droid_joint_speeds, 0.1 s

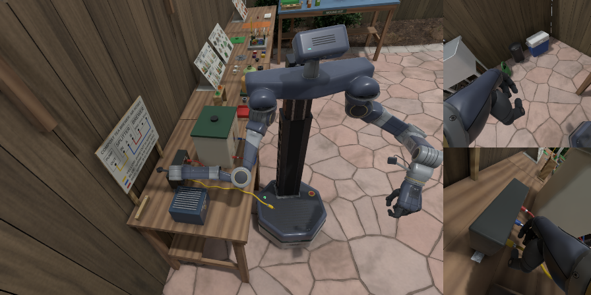R joints 34 57 71 67 -90 -90 100, 142 -649 862, -3 -14 -99, -98 21 0, 16, tips 17 25 107, 17 69 107, 6 44 74, -10 40 65, -22 40 58. L joints 69 58 -70 106 71 -76 15, 475 219 985, -9 -27 -96, -96 29 0, 5, tips 18 -32 106, 18 -61 107, 6 -43 74, -5 -40 66, -29 -38 57. Torso joints 587. Base. Camera 925 -311 1868, -70 -9 -71, 1 99 -14

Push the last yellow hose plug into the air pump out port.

[-0.17, 0.14, -0.09, 0.39, -0.12, -0.22, -0.31, 0.85, 0.000, 0.000, 0.000, 0.000, 0.000, 0.000, 0.000, 0.000, 0.000, 0.000, 0.000, 0.000, 0.000, 0.000, 0.000, -0.16, 0.41, 0.17, -0.47, 0.73, -0.05, -0.64, 0.94, 0.000, 0.000, 0.000, 0.000, 0.000, 0.000, 0.000, 0.000, 0.000, 0.000, 0.000, 0.000, 0.000, 0.000, 0.000, -0.011, 0.000, 0.000, 0.00]
